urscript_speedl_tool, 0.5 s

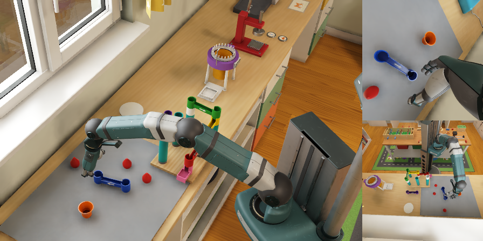R -260 1444 1228, 10 79 60, -46 57 -68, 78, tips 15 0 125, 21 93 126, 4 93 125. Base. Camera 1573, 3 70 72, 100 -5 0

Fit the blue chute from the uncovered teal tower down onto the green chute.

speedl(in_tool([0.025, 0.067, 0.087, 0.00, 0.00, 0.00]), a=5)
rq_move(85)
set_thumb([0.000, 0.015, 0.000])
set_index([0.000, -0.015, 0.000])
set_middle([0.000, -0.018, 0.000])
set_base([0.000, 0.000, 0.000])
